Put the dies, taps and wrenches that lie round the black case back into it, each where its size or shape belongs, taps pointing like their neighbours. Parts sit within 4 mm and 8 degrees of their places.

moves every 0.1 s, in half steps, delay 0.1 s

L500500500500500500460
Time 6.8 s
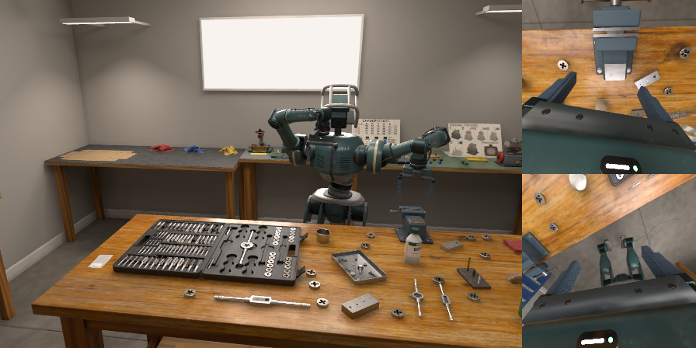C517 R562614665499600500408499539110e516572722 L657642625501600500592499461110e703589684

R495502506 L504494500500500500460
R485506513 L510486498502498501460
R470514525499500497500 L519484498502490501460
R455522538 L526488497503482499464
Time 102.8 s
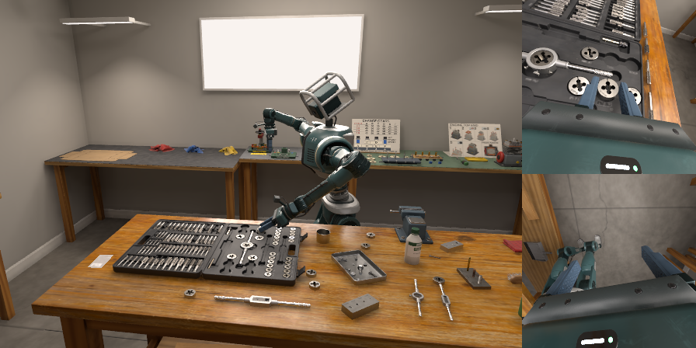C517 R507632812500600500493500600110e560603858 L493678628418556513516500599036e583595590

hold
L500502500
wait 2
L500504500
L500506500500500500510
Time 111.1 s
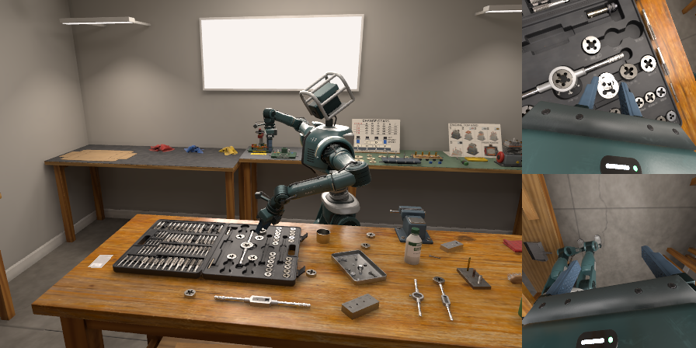C517 R507632812500600500493500600110e560603858 L492674616464586537572500570037e584606589

L453500586502534501500
L458500577502530501500e428534511
L464502565500526500500
L470504557499522502500
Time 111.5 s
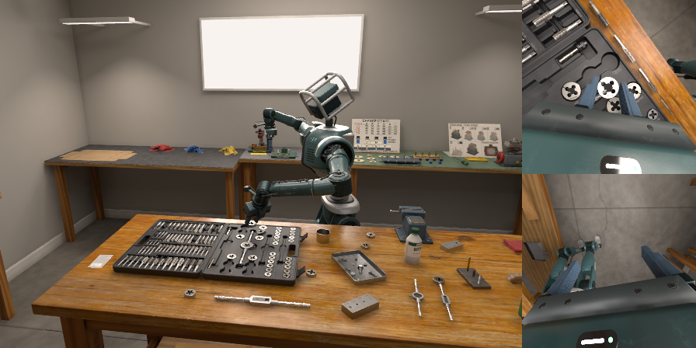C517 R507632812500600500493500600110e560603858 L482674634475585545587500549037e567615590

L476508548500518500500
L481510535500512500500
L488512521500506500500
L496514509500502500500
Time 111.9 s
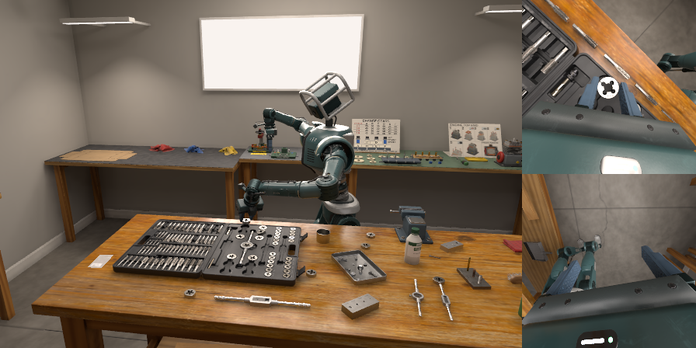C517 R507632812500600500493500600110e560603858 L476675645481586548593500537037e557620593

hold
L500504500
hold
hold
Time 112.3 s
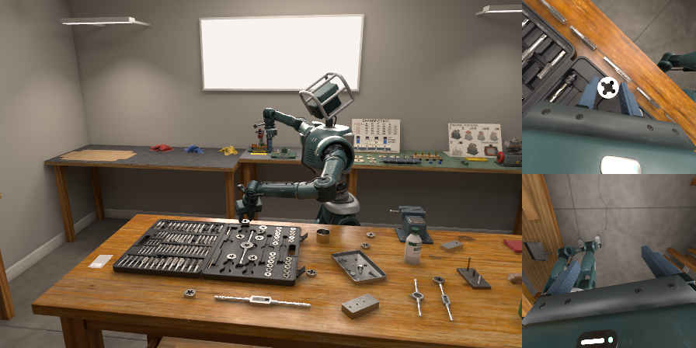C517 R507632812500600500493500600110e560603858 L475677646481586548593500536037e556621594

hold
L498506495
L498514490
L497518492
L499514497
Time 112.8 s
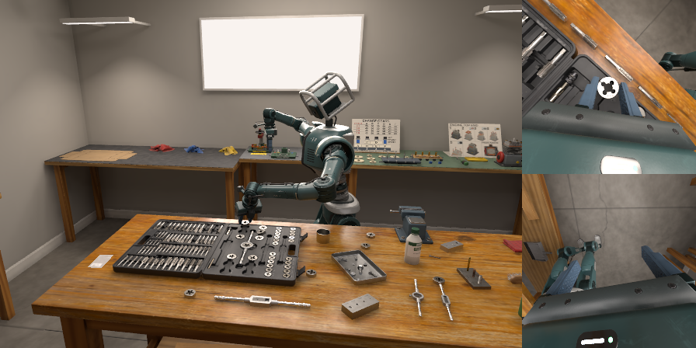C517 R507632812500600500493500600110e560603858 L475679645481586548593500536037e556622594

L500508500
hold
hold
hold
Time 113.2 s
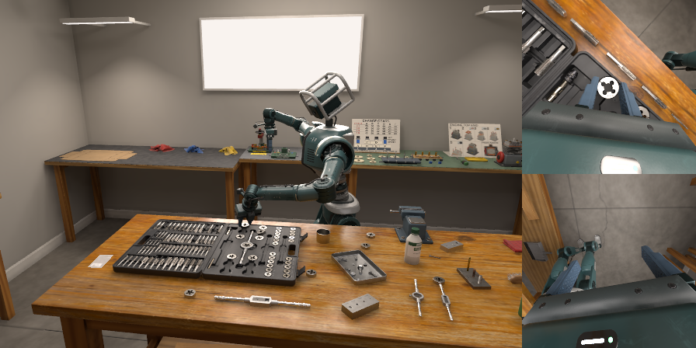C517 R507632812500600500493500600110e560603858 L475681644481586548593500536037e555622594

L499502502
L499504502500500500510
L500502500500500500508
hold
hold
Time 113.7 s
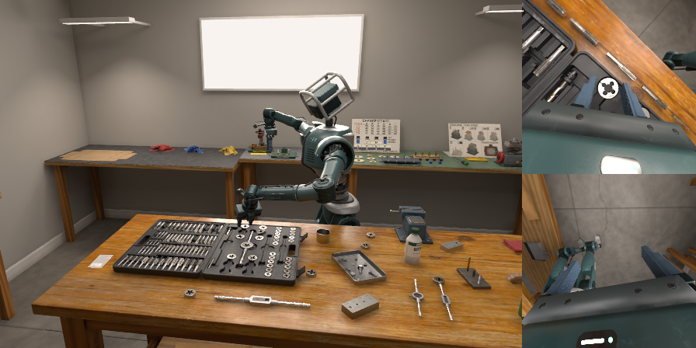C517 R507632812500600500493500600110e560603858 L475681644481586548593500536045e555622594

hold
L500492500
L500482500
L502470501
L502462501500500500509
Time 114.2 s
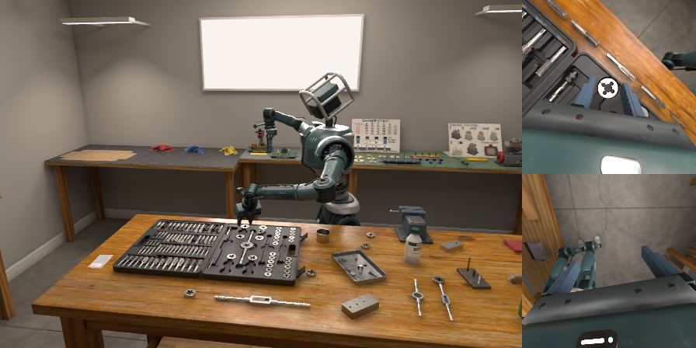C517 R507632812500600500493500600110e560603858 L475679644481586548593500536045e556621594

L500466500
L500478500
L500490500
hold
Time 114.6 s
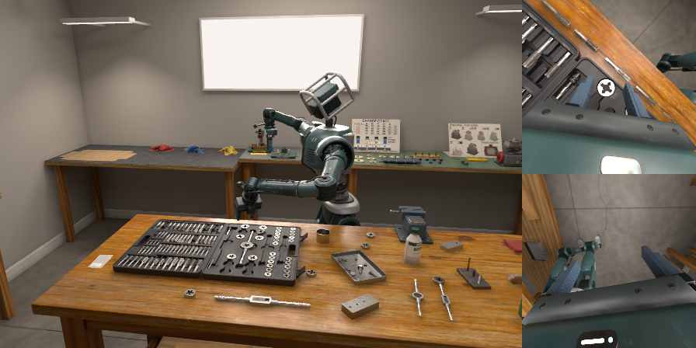C517 R507632812500600500493500600110e560603858 L475673645481586548593500536054e556620594

hold
hold
B499500504
B496502516
B491504532
